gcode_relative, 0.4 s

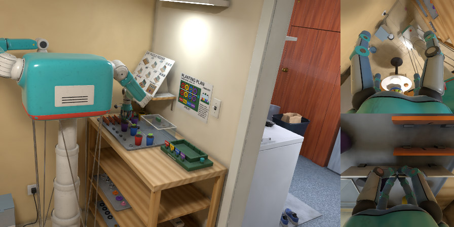R 396 -535 46, -1 0 -100, 71 -71 0, 6, tips 0 -11 123, 10 0 123, 0 9 123, -9 0 123. L 415 51 365, 0 0 -100, 0 -100 0, 126, tips 0 73 123, 73 0 123, 0 -73 123, -73 0 123. Base. Camera -1573 418 872, 78 -54 -32, -53 -84 12

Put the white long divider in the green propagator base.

T1 G91 G1 X-31.3 Y-5.1 Z60.1 A0.0 B0.0 C0.0 S0.0
T1 M100 (thumb) 0.0 12.2 -9.3
T1 M100 (index) -17.4 0.0 -16.1
T1 M100 (middle) 0.0 -16.6 -15.0
T1 M100 (ring) 15.4 0.0 -14.9
